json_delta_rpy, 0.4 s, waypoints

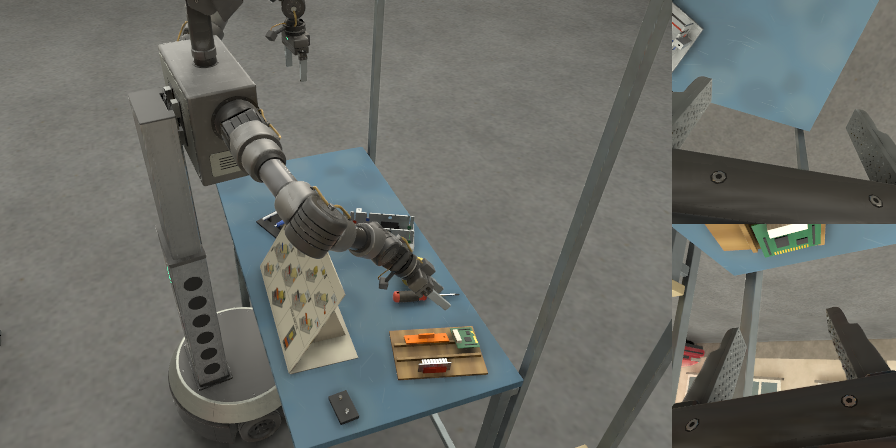R 436 -652 1024, 60 -40 -69, 35 91 -22, 66. L 361 139 1333, 0 0 -100, 0 100 0, 110. Base. Camera -248 -1452 2124, 33 69 -64, 91 -42 0

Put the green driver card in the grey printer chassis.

{"right": {"position": {"x": 3.9, "y": -4.3, "z": -82.3}, "rotation": {"roll": 0.0, "pitch": -0.3, "yaw": 0.0}}, "left": {"position": {"x": 0.0, "y": 0.2, "z": 0.1}}}
